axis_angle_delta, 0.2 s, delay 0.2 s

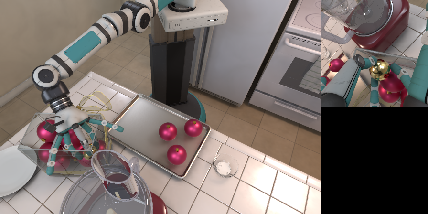R 738 -500 1118, 70 30 -65, -56 -33 -76, 51, tips 0 -5 145, 111 -36 129, 26 35 147, -31 42 147, -111 -36 129. Camera 1074 -345 1710, -60 13 -79, 23 97 -1

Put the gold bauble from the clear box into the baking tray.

position: 0.0 0.0 0.0; rotation: -0.54 -0.41 -0.73 0.1; gripper: 3.5; thumb: 0.0 0.1 0.0; index: 0.0 0.1 0.0; middle: -0.3 -0.2 0.0; ring: 0.3 -0.3 -0.1; little: 0.0 0.1 0.0
